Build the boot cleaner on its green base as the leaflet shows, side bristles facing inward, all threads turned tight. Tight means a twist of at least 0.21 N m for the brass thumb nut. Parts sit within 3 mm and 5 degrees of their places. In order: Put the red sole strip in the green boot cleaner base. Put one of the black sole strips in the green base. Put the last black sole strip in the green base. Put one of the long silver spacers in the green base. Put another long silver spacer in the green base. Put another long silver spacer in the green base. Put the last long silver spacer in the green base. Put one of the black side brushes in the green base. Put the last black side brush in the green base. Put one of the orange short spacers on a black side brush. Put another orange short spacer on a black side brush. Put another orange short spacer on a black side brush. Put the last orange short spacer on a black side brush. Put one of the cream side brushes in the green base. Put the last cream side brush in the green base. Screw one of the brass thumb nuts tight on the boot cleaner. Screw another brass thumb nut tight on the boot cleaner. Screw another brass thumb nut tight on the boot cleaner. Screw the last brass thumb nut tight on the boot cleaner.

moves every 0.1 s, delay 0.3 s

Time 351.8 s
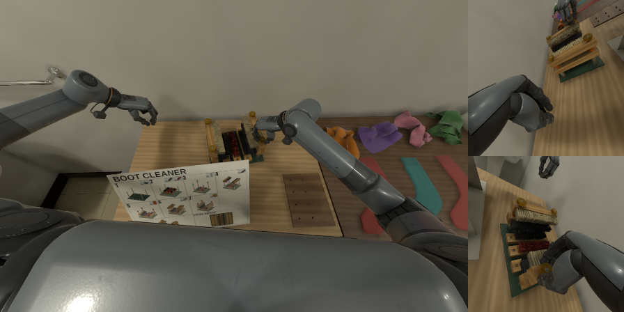C561 R530635345500600500418500557019t515528623i525561624m506566625r486543556e603600262 L416625361501600500415501448002t517463623i524444624m506444625r487459567e380554269 E504560

Rt503510498i500496499m500494498 Lt500509500i501491500m500491499
Rt499499500i500501500m500501500 Lt500514500i501486500m500486500
Rt499499500i500501500m500501500 Lt500517500i502483500m500483500
R501499501t500498500i500502500m500501500 Lt500519500i502482500m500482500
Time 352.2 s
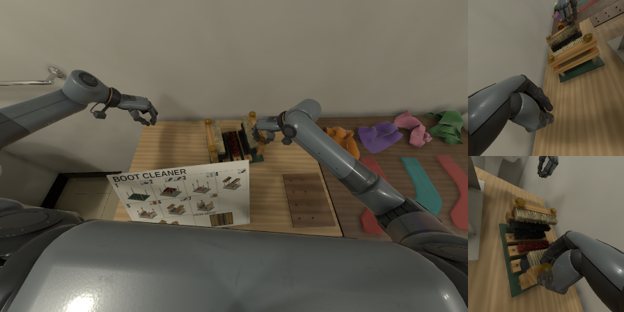C561 R530635345500600500418500557019t515528623i525561624m506566625r486543556e603600262 L416625361501600500415501448003t517463623i524443624m506443625r487459567e380554269 E504560

R501496501t500498500i500502500m500501500 Lt500519500i502482500m500482500
R501492500t501495500i501506500m500505500r500499502 Lt500516500i501485500m500485500
R500486500t501491500i501512499m500510499r500499505
R500480499t502487500i502519499m500514499r500499505
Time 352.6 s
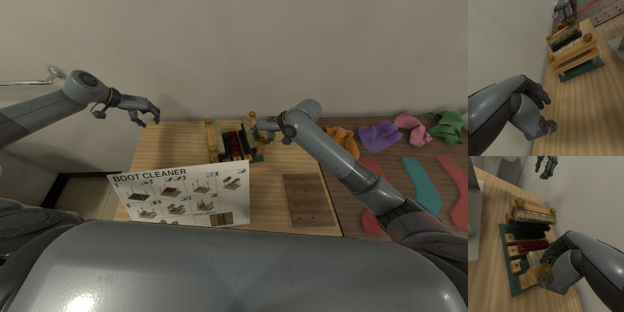C561 R530635345500600500418500558024t514526623i525564625m506569625r486543556e603600262 L416625361501600500415501448039t517481623i526425624m506425624r487459567e380554269 E504560

R503473498t502484500i502519500m500516499r500499505
R506468498t501483500i502517500m500517500r500499505
R510466497t501486500i501512500m500513500r500499504
R515467495t500491500m500507500r500499504
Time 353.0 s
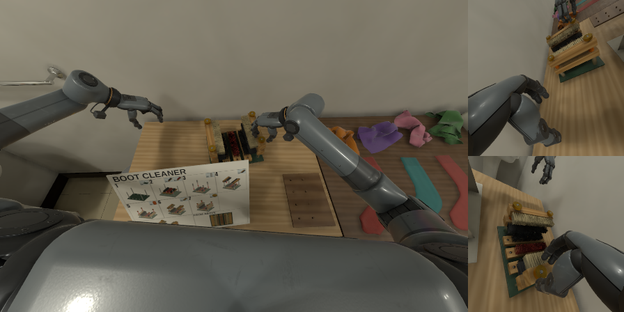C561 R531629345500600500419500558043t515518623i526576624m506578625r487542560e603599263 L416625361501600500415501448069t517496624i527410624m506410624r487459567e379554269 E504560

R520470493i500503500
R523474492
R524478492
R523482493
